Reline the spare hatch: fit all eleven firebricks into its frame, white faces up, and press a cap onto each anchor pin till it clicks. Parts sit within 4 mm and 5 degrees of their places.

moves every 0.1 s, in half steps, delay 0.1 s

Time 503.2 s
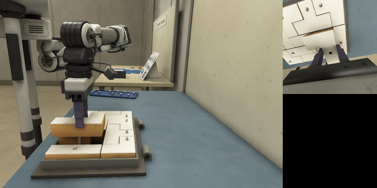C515 R461552366500600500507500400043e477491454

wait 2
R500498500
R500502500
R501506498
R501506498
R500506500
R500508500
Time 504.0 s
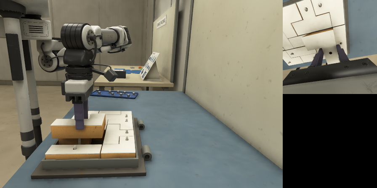C515 R461553365500600500507500400043e477492454

R500510500
R500510500
R499510502
R499508502
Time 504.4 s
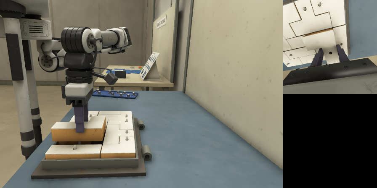C515 R461555365500600500507500400043e478493454

R500508500
R500508500
R500510500
R500508500
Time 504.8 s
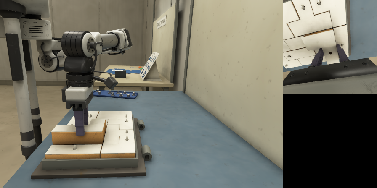C515 R461558365500600500507500400043e478494454

R500508500
R498508499
R500510500
R500510500
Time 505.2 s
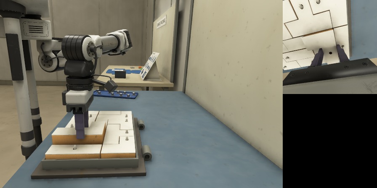C515 R461560365500600500507500400043e478495454

R500510500
R497510501
R499508502
R500508500
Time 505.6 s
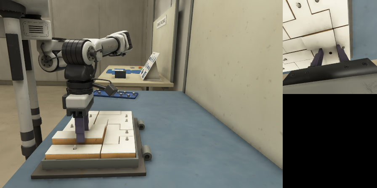C515 R460563365500600500507500400043e478496454

R500508500500500500510
R500504500500500500507
hold
hold
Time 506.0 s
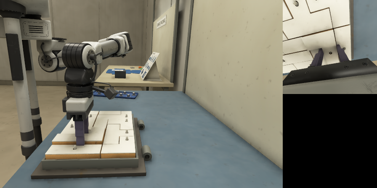C515 R461564365500600500507500400053e479497454

hold
hold
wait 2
R500478504
R502460517
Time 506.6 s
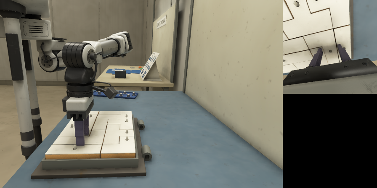C515 R461564366500600500507500400050e479496454

R508462557500502500500
R514478599500504500478
R518488622500504500500e509490624
R516494628500504500500
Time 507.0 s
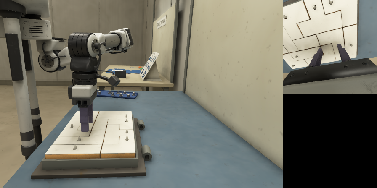C515 R463557380500600500505500400050e480491472

R516496628
R516496628502504501500
R516496628501504503500
R516498628501504503500e462512632
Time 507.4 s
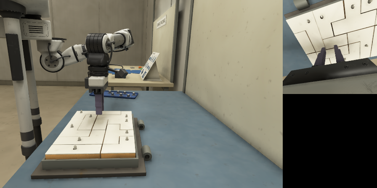C515 R467556410500600500503500400028e476491500

R516500628500504500500e451518631
R516502628500504500500
R518504629502504501500
R516506628502504501500
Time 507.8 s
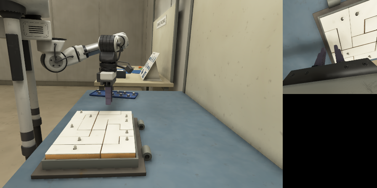C515 R470556434500600499500499400028e464494528

R517506626502504501500
R517506626500504500500
R518508629500504500500e396532589
R516510628503504499500e395534579
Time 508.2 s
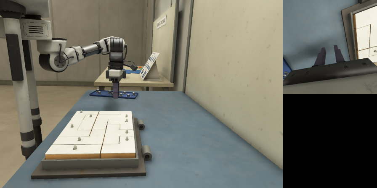C515 R474557461500600499497499400028e443500549

R517512626503504499500e396530564
R517512626e399530551
R516512628502504501500
R517514626
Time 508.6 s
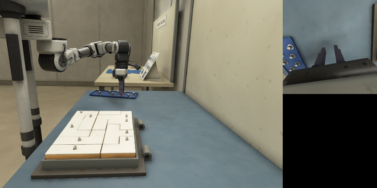C515 R478560487500600500494500400028e422507561

R517516626500504500500
R517518623501504498500
R515518613503504499500
R513514596
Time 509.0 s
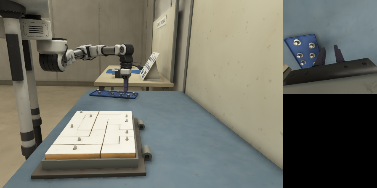C515 R481563514500600499491499400028e406512565

R511510572500502500500
R508508548
R504504523
R501500507
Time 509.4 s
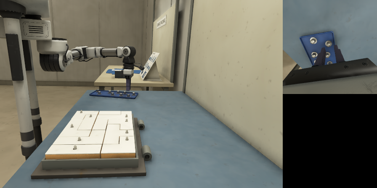C515 R484565527500600499490499401028e402513566

R500500500
hold
hold
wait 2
R500480500
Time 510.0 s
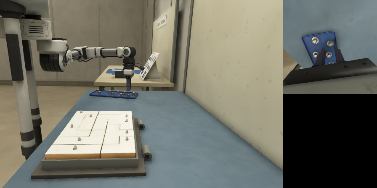C515 R484565528500600500490500401028e402513566

R500462500500504500500
R500466500502522501500e502494501
R500484500500540500500
R500502500500554500500
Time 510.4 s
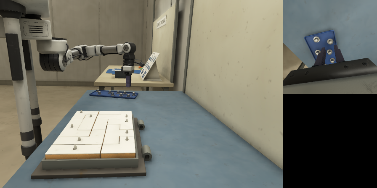C515 R484559528500600500471500404028e402512566

R500510500500562500500
R501514498500566500500
R501514498500564500500
R499514497500564500500
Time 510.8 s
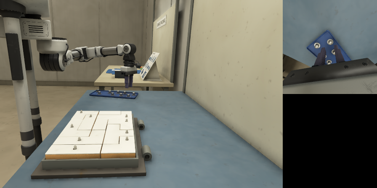C515 R484562527500600500430500428028e403514566

R498514499500566500500
R500514500500566500500
R500514500501564498500
R501512498501558498500
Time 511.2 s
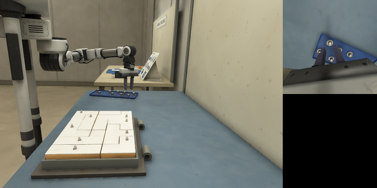C515 R483565527500600500407500463028e402517566

R499510497500550500500e502518501
R500508500500536500500e502514501
R500506500500524500500
R500502500500512500500
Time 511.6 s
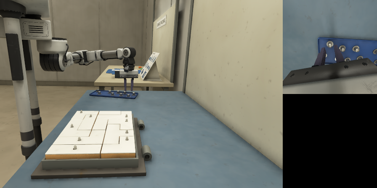C515 R483567527500600500400500492028e403519566

hold
hold
R500500500500500500500
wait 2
R500516500
R499532502
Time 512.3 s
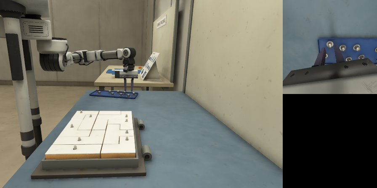C515 R483567527500600500400500493028e403520566

R500536500
R500530500500500500472
R498520499
R500510500
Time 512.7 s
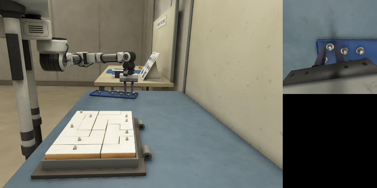C515 R483574527500600500400500493028e402523566

R500504500
hold
hold
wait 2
R500480500
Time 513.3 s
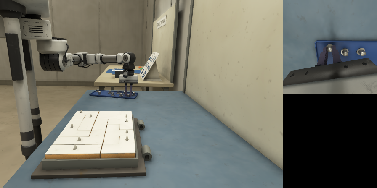C515 R483574527500600500400500493016e402523566

R500460496
R496450466
R490454431
R488466402
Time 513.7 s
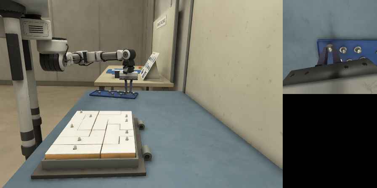C515 R483567522500600500400500493016e405518566

R487476388
R483482381
R484484379
R484484379e588486473
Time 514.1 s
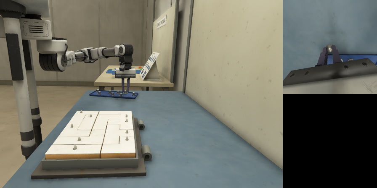C515 R479562499500600501400500493016e419513563

R485484382
R483484381
R484482379
R484482379
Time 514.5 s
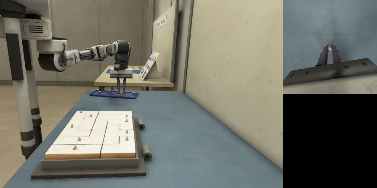C515 R476558474500600501400500493016e440508553

R485484382
R485484382
R485486382
R484490379
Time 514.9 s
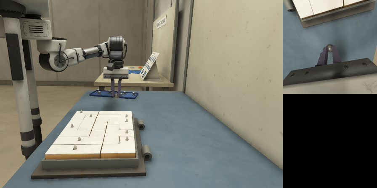C515 R472554445500600501400500493016e460501535

R484494379
R484498379
R483500381
R485500382
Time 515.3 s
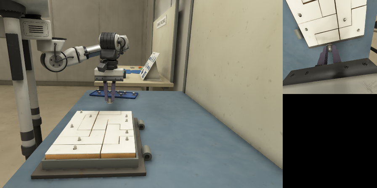C515 R469554423500600501400500493016e475496510

R486500380
R486500380
R486500380
R486500380
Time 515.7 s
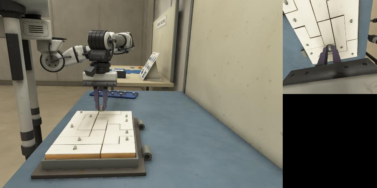C515 R465554398500600500400500493016e481494483

R486502380500500500500
R485504382
R486506385
R488508397
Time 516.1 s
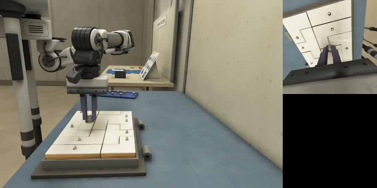C515 R461554372500600501400500493016e479495458

R491512413
R495510435
R498508458
R500504479
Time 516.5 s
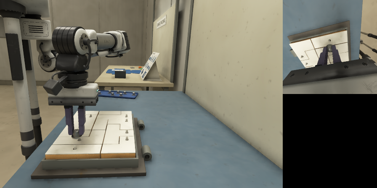C515 R459556355500600500400500493016e475497443

hold
hold
hold
hold
hold
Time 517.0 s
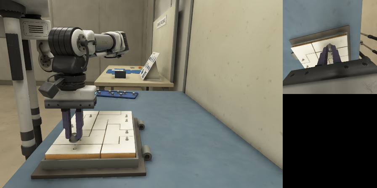C515 R459556354500600500400500493016e475497443

hold
R502502501
R502506501
R500510500
R500512500
R500510500
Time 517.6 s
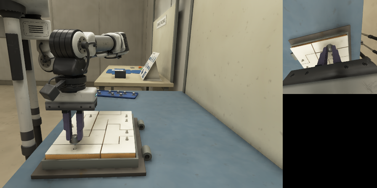C515 R459558354500600500400500493016e476498443

R500510500
R500510500
R500510500
R498508499
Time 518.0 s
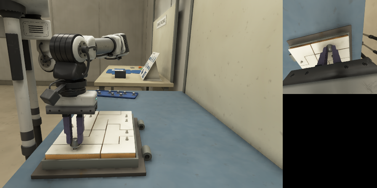C515 R459560354500600500400500493016e476499443

R498510499
R500510500
R500510500
R500510500
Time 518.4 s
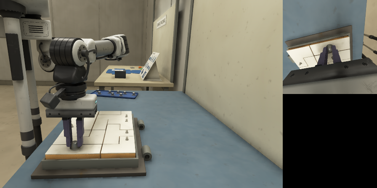C515 R459562354500600500400500493016e476500443

R500512500
hold
R500508500
R500502500
R500498500
R500496500
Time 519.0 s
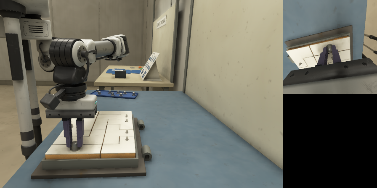C515 R459562354500600500400500493016e476500443

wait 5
R500500500
hold
hold
hold
R500500500500500500512
hold
hold
hold
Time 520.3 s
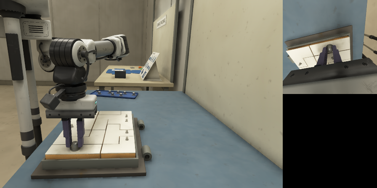C515 R459562354500600500400500493028e476500443

R501492503
R501472507
R503460527
R507470566
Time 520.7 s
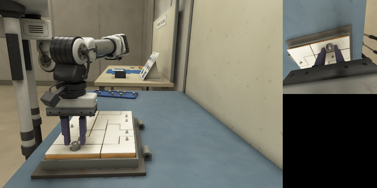C515 R459558355500600500400500493028e476497445

R513484601
R513492617
R512494619
R511496620
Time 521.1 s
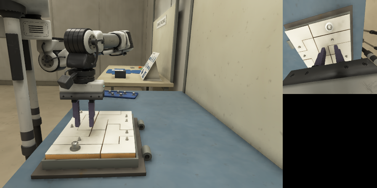C515 R462555376501600500400501493028e481494468

R510498622
R510500622
R510500622
R510500622
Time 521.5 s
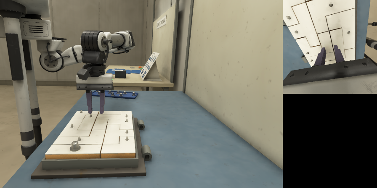C515 R464555401501600500400501493028e479493494

R510502622499500502500e463516630
R509504621e453520627
R509504621e443524624
R509506621
